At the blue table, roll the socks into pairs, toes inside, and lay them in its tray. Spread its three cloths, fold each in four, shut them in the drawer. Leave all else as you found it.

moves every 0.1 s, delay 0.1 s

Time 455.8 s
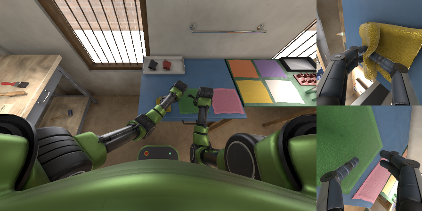C563 R579684364529571565529429564044t500469645i512530647m488530647e555655257 L508693356429571499571571501004t500510643i512488646m488488646e479637290 E500563

L500501500
L501504500
L502506499
L502507499
hold
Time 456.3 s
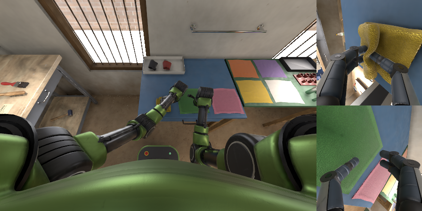C563 R579684364529571565529429564044t500469645i512530647m488530647e555655257 L508694356429571499571571501004t500510643i512488646m488488646e480637290 E500563

L500502499
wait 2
L498499499t500494498i500509497m500508497
L497498499t500499500i500503499m500503499
L497497499t500506502i500497500m500497500
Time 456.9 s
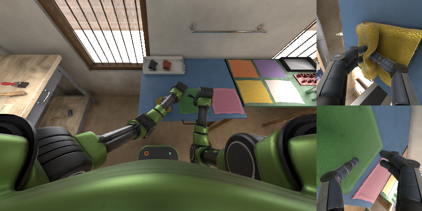C563 R579684364529571565529429564044t500469645i512530647m488530647e555655257 L509695356429571499571571501005t500510643i512488646m488488646e480637291 E500563

L497496499t500508502i500495500m500495500
L496496499t500511502i500492500m500492500
L496497499i500495500m500495500
L496497499t500507500i500494500m500494500
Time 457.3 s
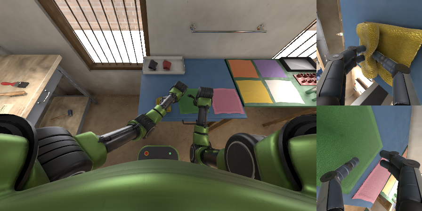C563 R579684364529571565529429564044t500469645i512530647m488530647e555655257 L508694356429571500571571501017t500517645i512483647m488483646e479637290 E500563

L497497499t500503500
L497496499t500504500i500495500m500495500
L496496500t500503500i500496500
L496497500t500505500i500495500m500495500
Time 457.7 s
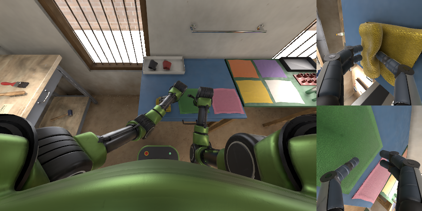C563 R579684364529571565529429564044t500469645i512530647m488530647e555655257 L507693356429571499571571500029t500524646i512478647m488477646e479638290 E500563

L496497499
L497497499t500505500i500495500m500494500
L497496499m500497500
L496497499t500505500i500494500m500495500
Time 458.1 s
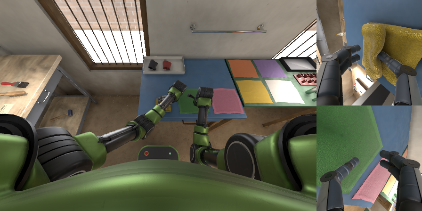C563 R579684364529571565529429564044t500469645i512530647m488530647e555655257 L506692356429571500571571501039t500529646i512473647m488472646e478638290 E500563

L496497499i500496500
L496497499t500505500i500494500m500494500
L497497499t500504500
hold
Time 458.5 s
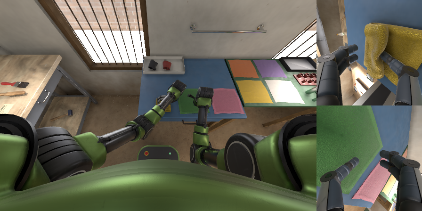C563 R579684364529571565529429564044t500469645i512530647m488530647e555655257 L505692356429571499571571500049t500534646i512467647m488467647e477639289 E500563

hold
L499499499
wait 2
L498500499500500495500t500501500i500499500m500499500
L496500499500500490500t500502500i500498500m500498500
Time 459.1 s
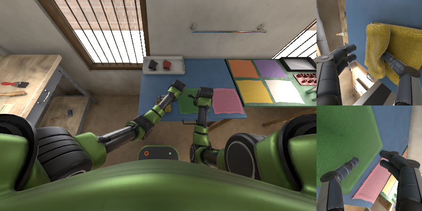C563 R579684364529571565529429564044t500469645i512530647m488530647e555655257 L505691356429571499571571501055t500537646i512464647m488465646e477639289 E500563

L495502499500500484500
L495502499500500482500t500502500i500498500m500498500
L496503499500500480500
L497504499500500479500
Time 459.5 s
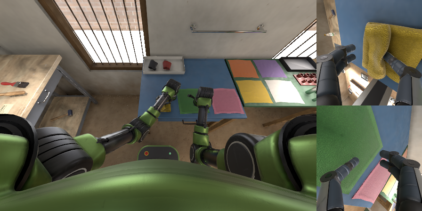C563 R579684364529571565529429564044t500469645i512530647m488530647e555655257 L504692356443582499582557501059t500538646i512463647m488463646e472642286 E500563

L499504499500500479500m500499500
L500504499500500479500
L502504499500500481500
L503503499500500484500
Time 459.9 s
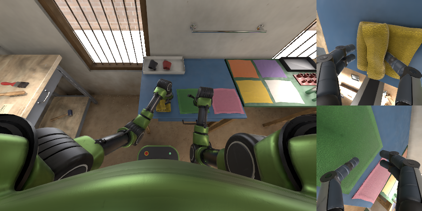C563 R579684364529571565529429564044t500469645i512530647m488530647e556655257 L504694356466594500594534500060t500539646i512462647m488462646e465646283 E500563

L502502499500500490500
hold
hold
L500499500
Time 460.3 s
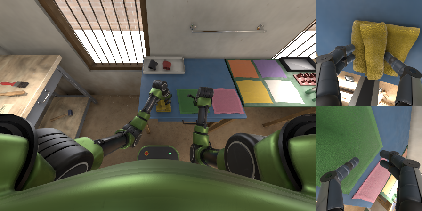C563 R579684364529571565529429564044t500469645i512530647m488530647e556655257 L505695356477597500597523501060t500539646i512462647m488462646e461648280 E500563

hold
Lt500501500i500499500
L502500499500500498500
L504500499500500497500m500499500
L505501499500500496500t500501500i500499500
L506501499501500495500m500498500
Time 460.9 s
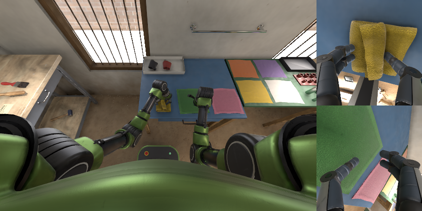C563 R579684364529571565529429564044t500469645i512530647m488530647e556655257 L506695356479598499598521500061t500540646i512462647m488462646e461648280 E500563

L507501499501500495500t500501500i500499500
L509500499500500495500t500502500i500498500m500498500
L511500499500500496500
L512500499500500496500t500502500i500498500m500498500
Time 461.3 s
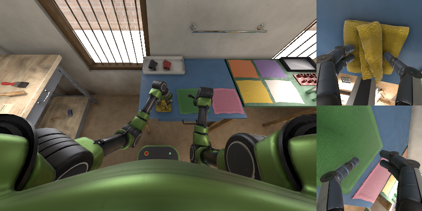C563 R579684364529571565529429564044t500469645i512530647m488530647e556655257 L509696356485599500599515501064t500541646i512460647m488460646e461648280 E500563

L513500499500500497500i500498500
L513500499500500497500t500502500i500498500m500498500
L514499499
L513499499t500502500
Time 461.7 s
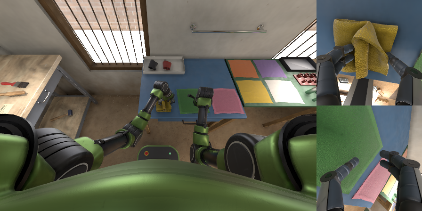C563 R579684364529571565529429564044t500469645i512530647m488530647e556655257 L514696356488599500599512501067t500542646i512458647m488458646e462648281 E500563

L513499499500500499500i500499500
L513500499m500499500
L513499499i500499500
L513498499t500501500i500499500
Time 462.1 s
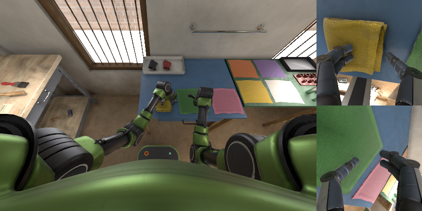C563 R579684364529571565529429564044t500469645i512530647m488530647e556655257 L519696356489599500599511501069t500544646i512458647m488458646e464647282 E500563

L511498499
L510499499
L509499499
L508499499
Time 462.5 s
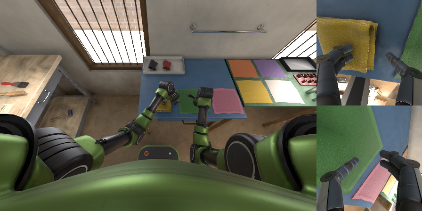C563 R579684364529571565529429564044t500469645i512530647m488530647e555655257 L523696356489599500599511501070t500544646i512457647m488457646e466646283 E500563

L505499500
hold
hold
L500499499
hold
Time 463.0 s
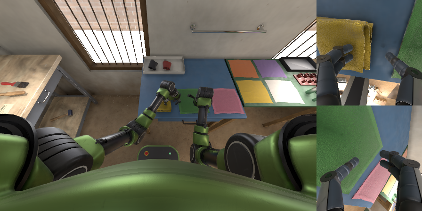C563 R579684364529571565529429564044t500469645i512530647m488530647e555655257 L525696356489599500599511501070t500544646i512457647m488457646e467645284 E500563

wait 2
R496500505499502502500 L498491500500501500500t500499500i500501500
R492501511498504505500 L497482501t500500499i500501500m500501500
R488502517498505508500 L496477503500502500500t500496500i500503500m500503500
R486503519498505510500 L495478505500503500500t500497500
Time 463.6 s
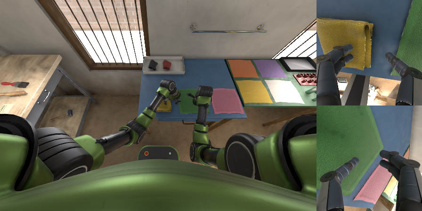C563 R577684367528573563534431564044t500469645i512530647m488530647e556655260 L525692357489599500599511500069t500544645i512458647m488457646e467645284 E500563

R484503520497506511500 L492484506501504500500t500496500i500503500m500503500
R483503521497506511500 L489490507502506499500t500498500
R481503521497507512500 L485494509503507499500t500495500i500503500m500504500
R479503521497507512500 L481497512504507499500t500499500i500501500m500501500
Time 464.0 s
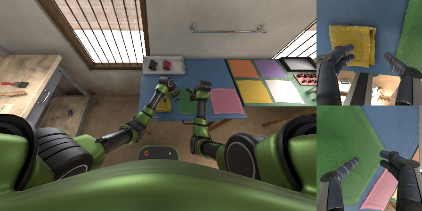C563 R572686374523578558547439564044t500469645i512530647m488530647e557653268 L522687359490599502599510494063t500540645i512460647m488460646e467644286 E500563

R477502520497508513500 L475498515504507500500t500496500i500503500m500503500
R476502520496508514500 L471498517504508500500t500499500i500501500m500501500
R475502518496508514500 L468498519504509499500t500496500i500503500m500503500
R473502517496507514500 L466498520504509499500t500499500i500501500m500500501
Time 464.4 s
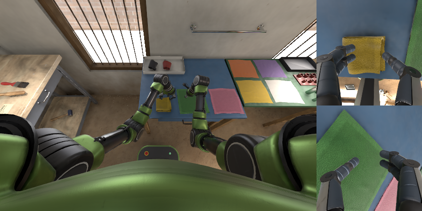C563 R564687381515584553562450561044t500469645i512530647m488530647e557651277 L514686365491599508598510486057t500537645i512462647m488463646e464645287 E500563

R471502514494506512500 L464498521504508499500t500496500i500503500m500503500
R470501513492504509500 L464498522504508499500t500499500i500501500m500501500
R469501512489503506500 L466499522504509499500t500496499i500503499m500504499
R469501512488501503500 L468499522503510500500t500499500i500501500m500501500
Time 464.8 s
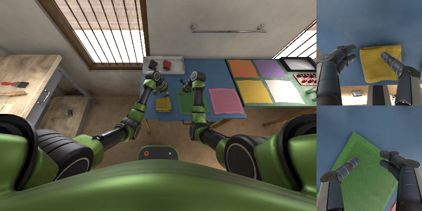C563 R554688386508589545572464560044t500469645i512530647m488530647e557648285 L502686373493599513597510476053t500534645i512464647m488465647e460644289 E500563

R468501511487500502500 L470500521500512500500t500496500i500503500m500503500
R468500511486500502500 L471500521497513500500t500500501
R467500510486500502500 L473502520495514500500t500497500i500503500m500503500
R467500509487500502500 L475502520494513500500t500501500i500501500m500500501
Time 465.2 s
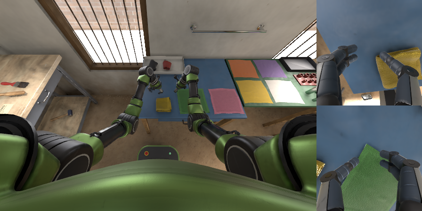C563 R543689390505595529573476564044t500469645i512530647m488530647e554642297 L491686380496599513592509462048t500532646i512467647m488467646e457642295 E500563

R468500508488500502500 L476503519494513500500i500501500m500501500
R468500507488500502500 L477503519495513501500t500499500
R469499506489500502500 L479504517495512501500t500499500i500502500m500502500
R471499505490500501500 L480503516496511500500t500499500i500501500m500501500
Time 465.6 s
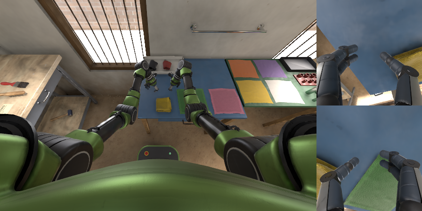C563 R534690391504599514574488566044t500469645i512530647m488530647e552634307 L486688386497600507584506446046t500531645i512468647m488468647e457635305 E500563

R473499504491500501500 L482503515496510500500t500496499i500503499m500504499
R476499503492500501500 L484503513497509500500t500499500i500501500m500501500
R484498501494500501500 L490502508498506500500t500501500i500501500
L495500503
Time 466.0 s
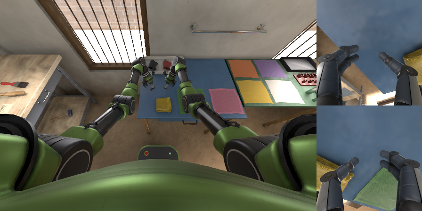C563 R525690393503600503574496567044t500469645i512530647m488530647e548624316 L480690392498600503577503436042t500529645i512470646m488471646e455626315 E500563

Lt500501500
hold
R501499499
hold
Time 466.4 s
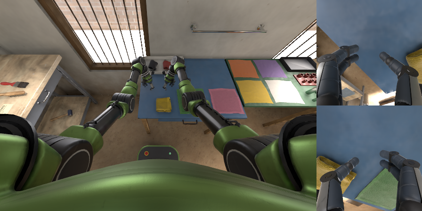C563 R524690393502600502574497567044t500469645i512530647m488530647e547622318 L479690392498600502576503435044t500531645i512470646m488470647e455624317 E500563

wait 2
R500499498
hold
L501499498
hold
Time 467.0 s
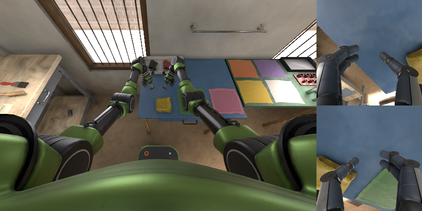C563 R524690393502600502574497567044t500469645i512530647m488530647e547622318 L479690392498600502576503435044t500531645i512470646m488470647e455624317 E500563

hold
hold
hold
B500494500
B499483500
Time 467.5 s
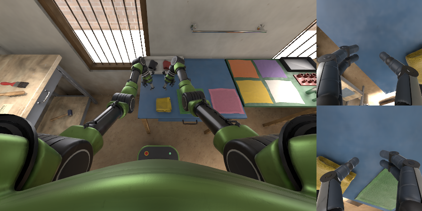C563 R524690393502600502574497567044t500469645i512530647m488530647e547622318 L480690392498600502576503435044t500531645i512470646m488470647e455624317 E500563

B499471500
B499461500
B499451500
B498444500
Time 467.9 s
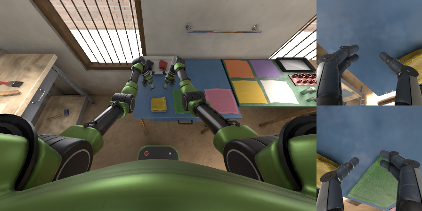C563 R529687388502600502574497567044t500469645i512530647m488530647e549619314 L484687388498600502576503435044t500531645i512470646m488470647e458622312 E500563

B498439500
B498436500
B498436500
B497438500
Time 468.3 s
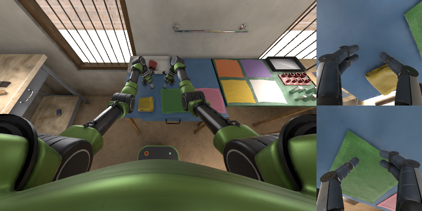C563 R524689391502600502574497567044t500469645i512530647m488530647e543621317 L479688390498600502577503436044t500531645i512470646m488470647e452623315 E500563

B498441500
B498447500
B499455500
B499465500
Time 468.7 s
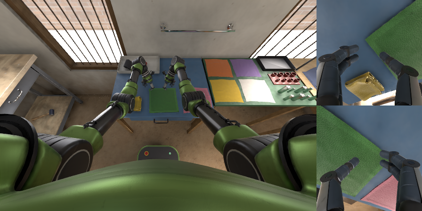C563 R523687392502600502573498568044t500469645i512530647m488530647e543619318 L478687391498600502577503436044t500531645i512470646m488470647e452621315 E500563

B499475500
B499487500
hold
hold
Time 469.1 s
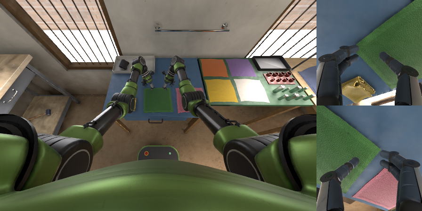C563 R520690391502600502573498568044t500469645i512530647m488530647e543622317 L476690390498600502577503436044t500531645i512470646m488470647e452624314 E500563

hold
hold
hold
R500503498 L500503498
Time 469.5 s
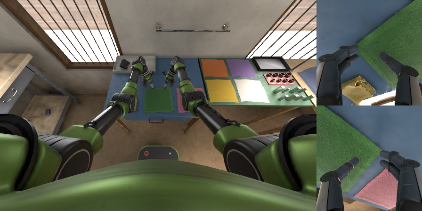C563 R525690392502600502574497567044t500469645i512530647m488530647e547622317 L480690391498600502576503435044t500531645i512470646m488470647e456624316 E500563

R497507497 L498508497
R495512497 L495512497
R495514497 L495514497
R495515497501500500500 L495515497
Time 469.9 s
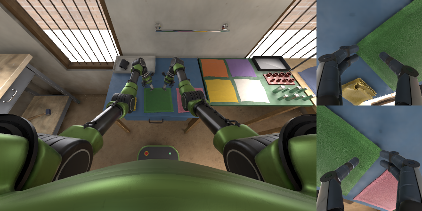C563 R523693392502600502574497567044t500469645i512530647m488530647e546621317 L478693391498600502576503435044t500531645i512470646m488470647e455624316 E500563

R495515497 L496515497500500501500
R495514497 L496514497
R496512497 L497512497
R497507497
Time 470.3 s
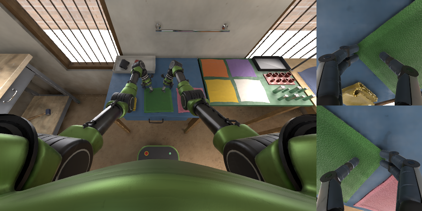C563 R521699391502600502574497567044t500469645i512530647m488530647e545620318 L477698390497600502576503435044t500531645i512470646m488470647e454623316 E500563

L499503498
hold
Rt500498501
hold
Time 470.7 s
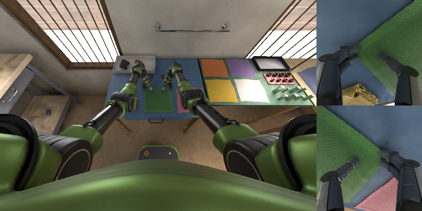C562 R518692395502600502574497567043t500470645i512530647m488530647e543612323 L475692394497600502577503436044t500531645i512470646m488470647e452616320 E500563

Rt500499501 Lt500498501i500502500m500502500
R499502498t500504499i500496499m500496499 L500501497t500496499i500503499m500504499
R498502497t500510498i500492499m500492499 Lt500490498i500507499m500508498
R498502497t500513497i500489498m500489498 L501502496t500486497i500510498m500511498
R498501496t500512497i500491498m500491498 L502501496t500488497i500509498m500509498
R499501496t500510497i500492498m500492498 L503501496t500490498i500508499m500508499
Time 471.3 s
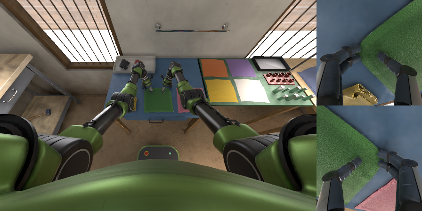C563 R520700391502600502574497567030t500477644i512524646m488524646e544619319 L477700390498600502576503435030t500524644i512476645m488477645e454623317 E500563

R499500496t500508498i500494499m500494499 L502500496t500492498i500507499m500507499
R499500496t500506499i500495500m500495500 L502500497t500494499i500506500
R498499496t500505500i500496500m500495500 L502500497t500494499i500505499m500505499
R498499496t500504500i500496500m500495500 L502499497t500495499i500505499m500504499
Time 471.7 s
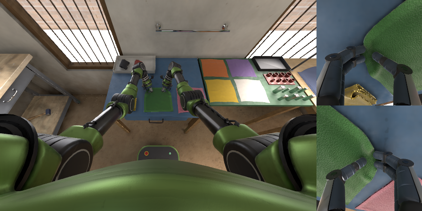C563 R520700390502600502574497567012t500487641i512516644m488516644e544621318 L478700389497600502576503435012t500514642i512485644m488485644e454625315 E500563

R498500496t500504499i500495499m500495499 L502499496m500504500
R498500496t500504499i500495499m500495499 L502499496t500496500i500504500m500504500
R498499496t500504499 L503500496i500503500m500504500
R498499496i500497500m500496500 L503499497t500497500i500503500
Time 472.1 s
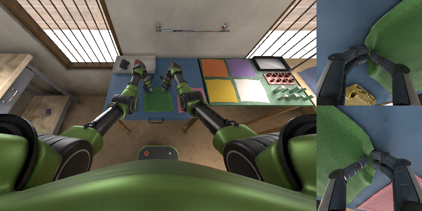C563 R519700389502600502574497567004t500491641i512512644m488512644e544622317 L479700389497600502576503435003t500509641i512489643m488490644e455625315 E500563

R498499496t500503500i500497500 L503499497t500497500i500504500m500504500
R498500496t500503500i500497500m500497500 L502499497t500497499
R498500496t500503500i500497500m500497500 L502500497t500496499i500505499m500504499
R498500497t500504499i500496499m500496499 Lt500496499
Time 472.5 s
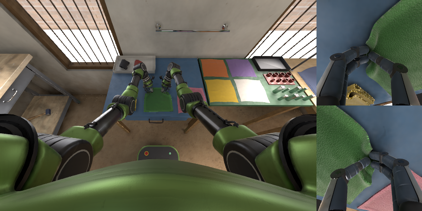C563 R518700389502600502574497567000t500494641i512509644m488509644e544623316 L479700388497600502576504435000t500507642i512491644m488493644e455626314 E500563

Rm500496499
Rt500502500i500497500 Lt500498500i500504499m500501500
R500499499t500502500i500497500m500497500 Lt500496499i500506499m500503500
Rt500503499m500496499 Li500506498
Rt500504499i500496499 L500500498t500495498i500507498m500504499
Rm500496499
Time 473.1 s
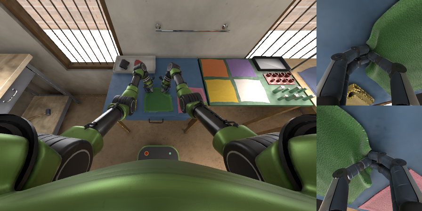C563 R518700388502600502574497567000t500497641i512506644m488506644e544623316 L480700388497600502576504435000t500506642i512491645m488495644e455626314 E500563

Ri500496499m500496499
Rt500504499i500496499 Lt500495498i500507498
Rt500504498m500495498
Rt500505498i500495498 Lm500504499
Lt500494498i500508497
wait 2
Lm500504498
Rt500503499i500496499m500496499 L500500498t500496498i500507498m500503499
R500499498t500499501i500499500m500499500 L500499498t500497499i500506498m500501499
R500497499t500492503i500505502m500504502 L500498499t500498500i500505499m500501500
R500497499t500491503i500506502m500506502 L500497499t500502501i500502499m500497501
R501496499t500488503i500509502m500509502 L499496499t500508502i500496500m500492502
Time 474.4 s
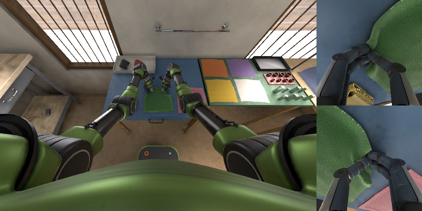C563 R518700388502600502574497567000t500495643i512506645m488506645e544623315 L480700388497600502576504435000t500506643i512492646m488496644e455627313 E500563

R501496499t500490502i500509501m500509501 L499496499t500509502i500494500m500491502
R502496499t500489502i500508501m500509501 L499496500t500511502i500491501m500490501
R501495500t500491501i500504500m500504500 L499495500t500506501i500494501
R501495500t500492500i500505500m500505500 L499495500t500507500i500493500m500493500
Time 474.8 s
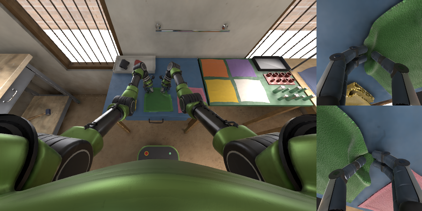C563 R518699388502600502574497567015t500483646i512515647m488515647e544624315 L480699388497600502576503435010t500514645i512487646m488487646e455627313 E500563

R501495500501500499500t500498499i500503500m500503500 L498495500501500500500i500495500
R502496500t500497499i500506500m500506500 L498496500t500507500i500493500m500493500
R502496500 L497496500
R502496500t500495500i500507500m500507500 L497497500t500507500i500493500m500493500
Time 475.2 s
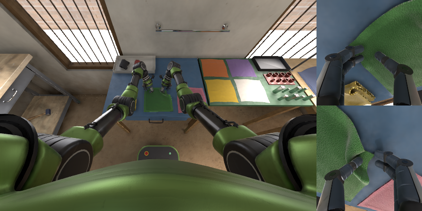C563 R518698389503600503574496567026t500477645i512520647m488520647e544624315 L479697388497600503576504435025t500521645i512480646m488480646e455627313 E500563

R502496501 L497497501500500501500
R502497501t500494500i500507500m500507500 L497497501t500506500i500494500m500493500
R503497501 L497497501501500501500
R503497500501500499500t500494500i500506500m500505500 L497497500t500505500i500495500m500494500
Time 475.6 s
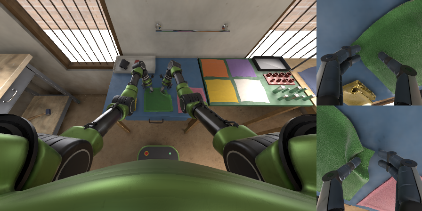C563 R519697390503600503574496567038t500472645i512527647m488527647e544623315 L478696389497600503576504435038t500528645i512473647m488473646e455626314 E500563

R502497500 L498497500
Rt500498500 L498498500m500498500
Ri500501500
R501499499m500501500
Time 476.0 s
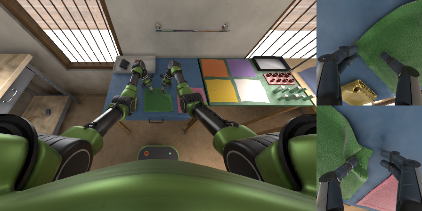C563 R520696390504600504574495567048t500467645i512532647m488532647e544623315 L477696389496600504576505435048t500533645i512468647m488468646e454626314 E500563

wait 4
R500499498
hold
hold
R500498498
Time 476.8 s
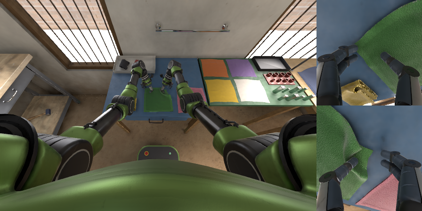C563 R520696390504600504574495567048t500467645i512532647m488532647e544623315 L477696390496600503576505435048t500533645i512468647m488468646e454626314 E500563

hold
hold
R500499498
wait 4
R496499497499501501500
R492499495 L501501499
R489499493499502502500
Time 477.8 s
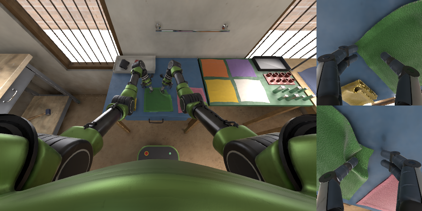C563 R519696390503600503575495566048t500467645i512532647m488532647e544624315 L477696390496600503576505435048t500533645i512468647m488468646e454626314 E500563

R488499492498502502500 L501502499
R488499492498502503500 L500502499
R488499493498502503500 L500503499
R490500494498502503500 L501503499
